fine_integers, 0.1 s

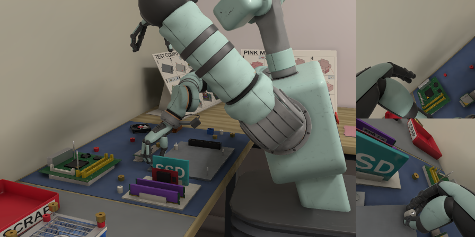R 447 8 24, 1 1 -100, 77 64 1, 8, tips 13 28 105, 20 49 106, 6 48 105. L 462 -33 343, 0 0 -100, -100 0 0, 81, tips 13 10 103, 18 -89 104, 3 -90 105. Base. Camera 82 979 449, 28 -92 -27, -96 -29 0
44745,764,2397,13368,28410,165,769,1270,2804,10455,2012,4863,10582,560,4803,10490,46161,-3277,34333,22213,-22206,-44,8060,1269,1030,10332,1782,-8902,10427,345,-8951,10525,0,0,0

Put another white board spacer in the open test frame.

44732,723,2071,13370,28406,162,0,1354,3246,10352,1941,4530,10497,553,4672,10382,46165,-3269,34332,22218,-22210,-34,8060,1269,1030,10332,1782,-8902,10426,345,-8951,10525,-10,8,-1
